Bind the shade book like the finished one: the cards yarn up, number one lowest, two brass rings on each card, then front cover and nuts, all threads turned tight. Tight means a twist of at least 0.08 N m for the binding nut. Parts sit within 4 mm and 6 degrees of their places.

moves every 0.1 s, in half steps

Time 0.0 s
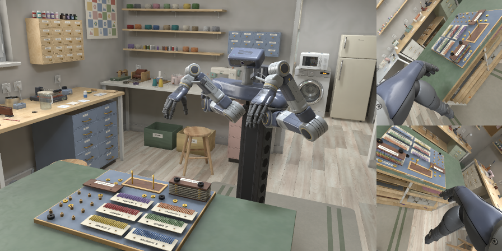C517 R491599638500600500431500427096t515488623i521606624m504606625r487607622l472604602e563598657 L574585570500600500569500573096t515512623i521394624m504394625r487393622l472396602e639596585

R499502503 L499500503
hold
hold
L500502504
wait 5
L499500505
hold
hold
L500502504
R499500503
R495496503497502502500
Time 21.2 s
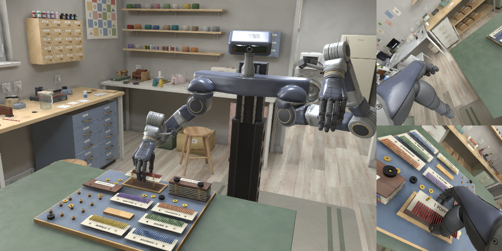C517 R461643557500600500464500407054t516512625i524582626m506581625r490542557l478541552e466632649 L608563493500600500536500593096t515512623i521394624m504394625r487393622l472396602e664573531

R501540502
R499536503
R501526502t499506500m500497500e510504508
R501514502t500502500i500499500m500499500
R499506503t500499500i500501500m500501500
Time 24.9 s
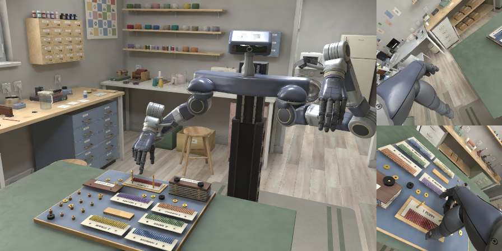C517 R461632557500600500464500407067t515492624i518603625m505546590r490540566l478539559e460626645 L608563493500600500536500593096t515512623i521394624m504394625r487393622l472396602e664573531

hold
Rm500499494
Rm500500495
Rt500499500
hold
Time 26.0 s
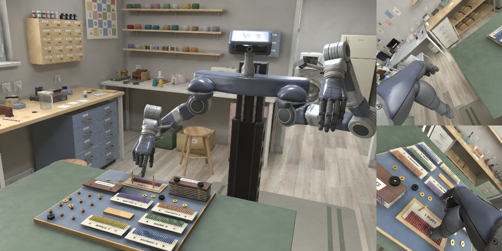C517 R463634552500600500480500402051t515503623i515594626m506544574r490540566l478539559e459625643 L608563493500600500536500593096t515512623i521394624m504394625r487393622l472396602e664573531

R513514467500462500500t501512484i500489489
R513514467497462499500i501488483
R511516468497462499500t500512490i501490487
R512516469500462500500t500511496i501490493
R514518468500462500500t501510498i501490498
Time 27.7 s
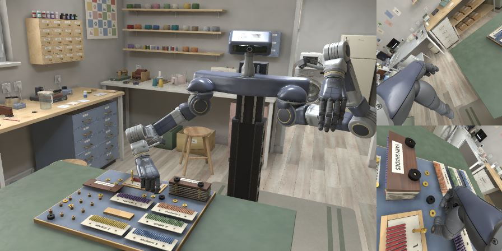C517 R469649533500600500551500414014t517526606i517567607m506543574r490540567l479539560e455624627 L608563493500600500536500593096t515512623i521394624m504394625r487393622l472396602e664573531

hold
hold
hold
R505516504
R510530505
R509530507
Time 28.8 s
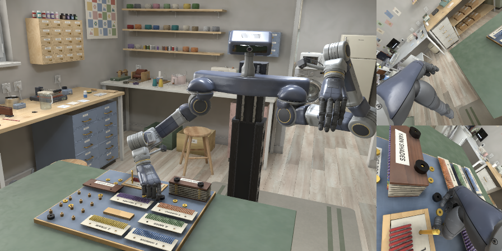C517 R470657534500600500551500414014t516526606i518566607m506543574r490540567l479539560e458628628 L608563493500600500536500593096t515512623i521394624m504394625r487393622l472396602e664573531

Rt501503501i500497501
Rt501504501i500496501
Rt501505500
Ri501496501
Ri500496501
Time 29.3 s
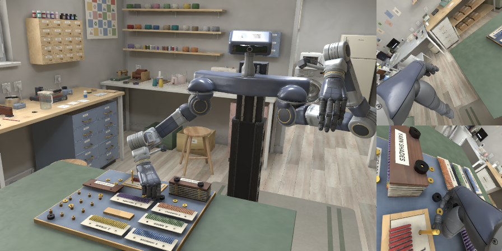C517 R470657533500600500551500414007t517531606i518562607m506543574r490540567l479539560e458628628 L608563493500600500536500593096t515512623i521394624m504394625r487393622l472396602e664573531

R500506504500500500500t500502500
Rt500502500i500496500
Rt500501499i500498499r500500499
Rt501505497i501494497m500500497r500500497l500500498
Rt501509495i502491495l501500497
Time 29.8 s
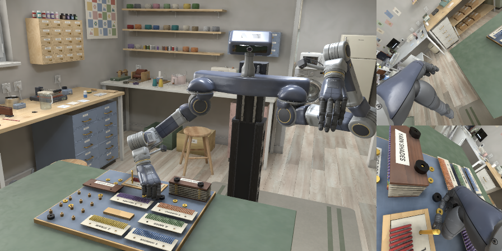C517 R470657534500600499550499414005t517532606i518560607m506543573r490540565l478539559e458629628 L608563493500600500536500593096t515512623i521394624m504394625r487393622l472396602e664573531

Rt501510495i502490495m500500497r500500497
Rt501511495i502489495m500500497r500500497l501501497
Rm500500497r500500497
Rm500500497r500500497l500500498
Rm500500497r500500497l500500498
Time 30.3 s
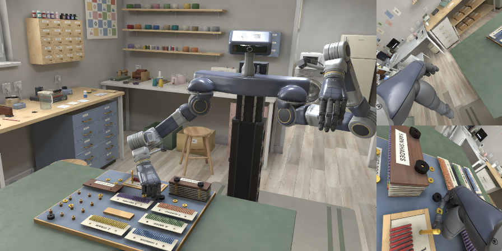C517 R470657534500600500550499414004t517533606i518560607m506544568r490540561l479540555e458629628 L608563493500600500536500593096t515512623i521394624m504394625r487393622l472396602e664573531

hold
R499498503m500500497r500501497l500501498e492490498
R499488503e487484498
R500472504
R501460509500496500500m500501498r500501499l500501498
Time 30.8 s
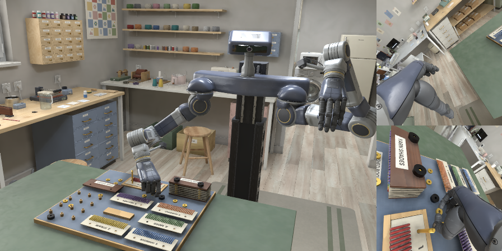C517 R470652534500600500551500414004t517533606i518560607m506544565r490541557l478541552e457626628 L608563493500600500536500593096t515512623i521394624m504394625r487393622l472396602e664573531

R499448522500484500500
R494440534500474500500
R494450534500474500500m500501499r499501499
R497466530500478500500
R496472533500476500500
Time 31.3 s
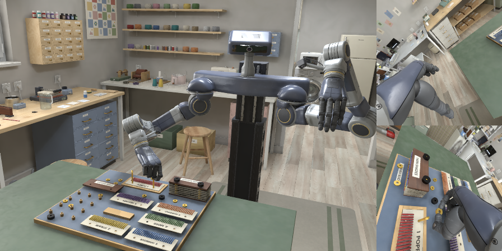C517 R469640542500600500568500427005t517533606i518560607m506545563r490542556l478541551e452620629 L608563493500600500536500593096t515512623i521394624m504394625r487393622l472396602e664573531

R494470536500474500500
R494478534500476500500e487476505
R498488527502480499500
R498496515502488499500
R499500505
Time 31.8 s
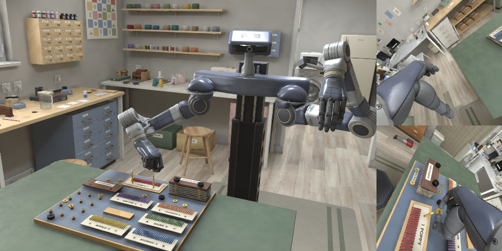C517 R468635548500600500580500440005t517533606i518560607m506545562r490542556l478542551e450617630 L608563493500600500536500593096t515512623i521394624m504394625r487393622l472396602e664573531

R501502502
hold
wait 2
R502510508502500499500
R505520513502500496500
R503520510
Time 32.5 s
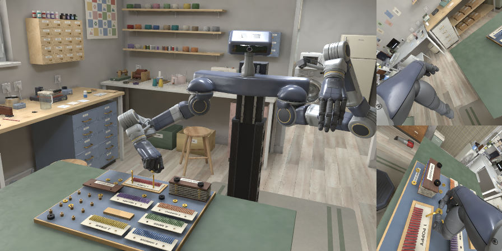C517 R469637549502600501580499439005t517533606i518560607m506545562r490542556l478542551e451618631 L608563493500600500536500593096t515512623i521394624m504394625r487393622l472396602e664573531

R502514503
R502510499
R501508497
R501508497
R502508499
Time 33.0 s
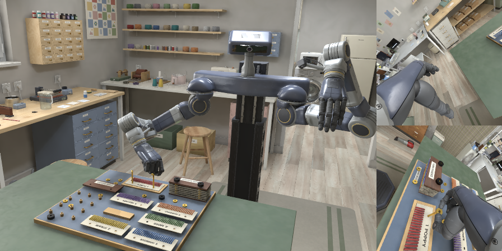C517 R469640549502600501580499439005t517533606i518560607m506545562r490542556l478542551e452619631 L608563493500600500536500593096t515512623i521394624m504394625r487393622l472396602e664573531

R503508501
R502506503
R500504504
hold
hold
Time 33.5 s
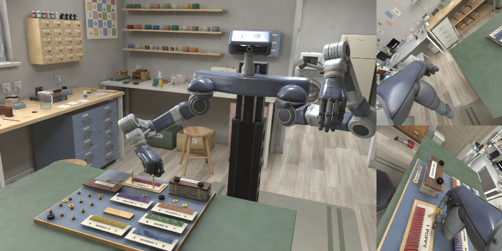C517 R469641549502600501580499439005t517533606i518560607m506545562r490542556l478542551e453620632 L608563493500600500536500593096t515512623i521394624m504394625r487393622l472396602e664573531

R501516502
R501530502
R501544502
R500554500t502511494i502489495r500501499e511516507
R499550503
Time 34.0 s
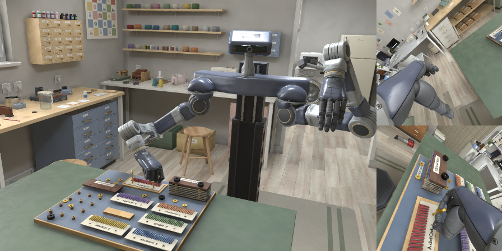C517 R469649549502600501580499439004t518534605i518559607m506545562r490542556l478542551e455624633 L608563493500600500536500593096t515512623i521394624m504394625r487393622l472396602e664573531

R499540503t501508497i501492497r500501500
R499526503t500503499i501497499r500499500
R499514503t499499500i500501500
Rt500498500i500502500
Rt499496500i499503500
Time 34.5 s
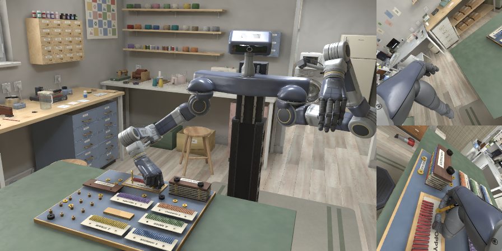C517 R469654549502600501580499439006t518533606i518561607m506545562r490542556l478542551e457626634 L608563493500600500536500593096t515512623i521394624m504394625r487393622l472396602e664573531

hold
Rt500498500i500503500m500500501r500500501l500500501
Ri500502500m500499505r500498503l501498503
Rm500498507r500499506l501498505
Rm500498507r500499504l500499503
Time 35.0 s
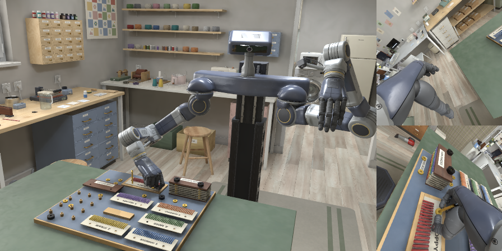C517 R469654549502600501580499439010t518529606i518564607m506544567r490540559l479540553e457626634 L608563493500600500536500593096t515512623i521394624m504394625r487393622l472396602e664573531

Rm500500506l500500502
Rt500499501m500500505r500500502l500500503
hold
R501498502t499497500i499503500r500500502
R501482502r500500502l501500502
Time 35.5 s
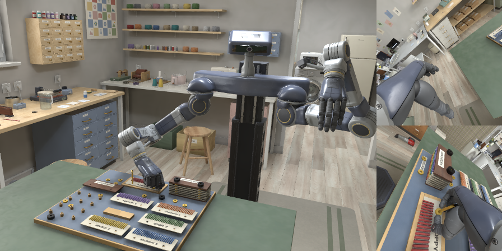C517 R469654549502600501580499439011t517528606i518565607m506543574r490540563l478540558e457626634 L608563493500600500536500593096t515512623i521394624m504394625r487393622l472396602e664573531

R501460502t500498500r500500502
R501438502r500500502
R498428504500502500500r500500502l500500501
R481444511500512500500e480468502
R465470519500522500500e490480522
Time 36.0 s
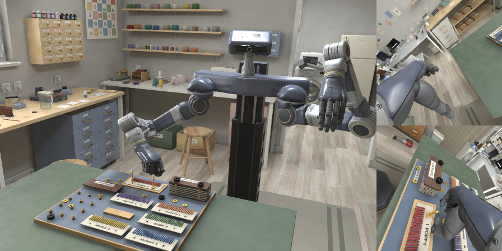C517 R468639550502600501577499437014t517526606i517568607m506543574r490540566l479539559e452619633 L608563493500600500536500593096t515512623i521394624m504394625r487393622l472396602e664573531

R450488525500530500500e500492535
R443498529500534500500
R439502530498536501500
R439502530498536501500
R441502530501536502500
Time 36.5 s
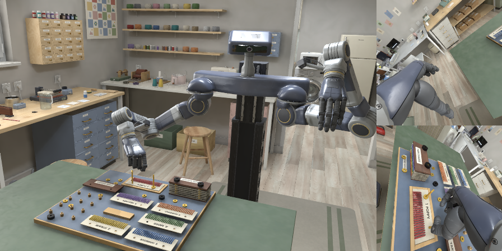C517 R452637557502600500554499416014t517526606i517568607m506543574r490540566l478539560e455620643 L608563493500600500536500593096t515512623i521394624m504394625r487393622l472396602e664573531

R441502530501536502500e507496531
R440502529499534503500e507494531
R439502530499534503500
R441504530500536500500
R446510527500534500500
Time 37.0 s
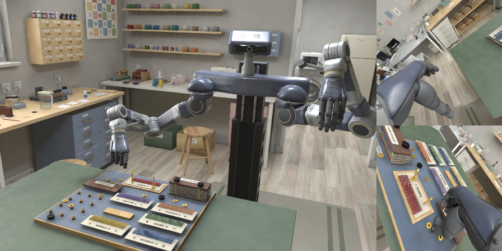C517 R435637565501600500522499403014t517526606i517568607m506543574r490540566l478539560e458621651 L608563493500600500536500593096t515512623i521394624m504394625r487393622l472396602e664573531

R464530517501522502500
R482550509501512502500
R496554505e517520506
R499546503e515514505
R501526502
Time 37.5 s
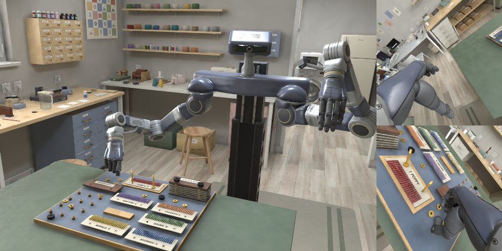C517 R430648568501600500511500401014t517526606i517568607m506543574r490540566l478539560e463626653 L608563493500600500536500593096t515512623i521394624m504394625r487393622l472396602e664573531

hold
hold
hold
R501502502
R504510502
R508524502
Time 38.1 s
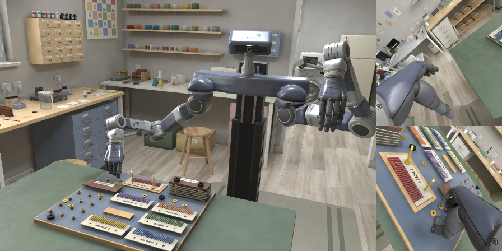C517 R430651568500600500511500401014t517526606i517568607m506543574r490540566l478539560e464627653 L608563493500600500536500593096t515512623i521394624m504394625r487393622l472396602e664573531

R510530501
R505526501
R501522502
R501520502
R501516502
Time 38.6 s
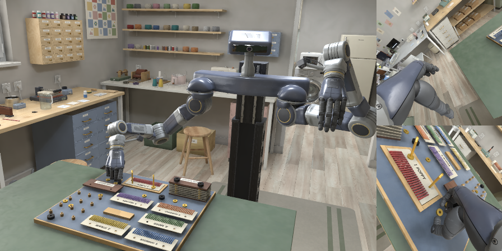C517 R431657568500600500511500401014t517526606i517567607m506543574r490540566l478539560e467630653 L608563493500600500536500593096t515512623i521394624m504394625r487393622l472396602e664573531

hold
Ri500500501
Rt500504500i500497501
Rt500505500i500496501
hold
Ri500496501
